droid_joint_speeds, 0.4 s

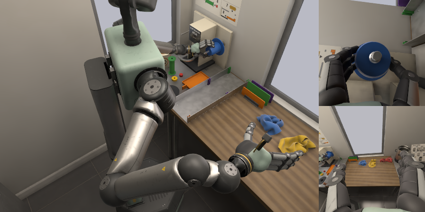R joints 110 136 -67 118 -58 41 171, 322 -552 673, 90 32 -29, 33 -94 -3, 126, tips 0 -75 145, 23 74 147, 0 74 147, -23 74 147. L joints 18 41 -27 47 -1 44 45, 689 466 216, 94 -35 0, 0 -2 -100, 70, tips 0 46 145, 23 -37 147, 0 -42 147, -23 -39 147. Torso joints 941. Base. Camera -100 -846 1317, 18 64 -75, 95 -32 -4

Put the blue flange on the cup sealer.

[0.00, 0.01, 0.01, 0.00, 0.00, 0.01, 0.00, 0.00, 0.000, 0.000, 0.000, 0.000, 0.000, 0.000, 0.000, 0.000, 0.000, 0.000, 0.000, 0.000, -0.33, 0.10, 0.18, 0.33, 0.08, -0.09, 0.06, 0.33, 0.000, 0.019, 0.000, 0.000, -0.031, 0.000, 0.000, -0.021, 0.000, 0.000, -0.030, 0.000, 0.000, 0.000, 0.000, 0.000]
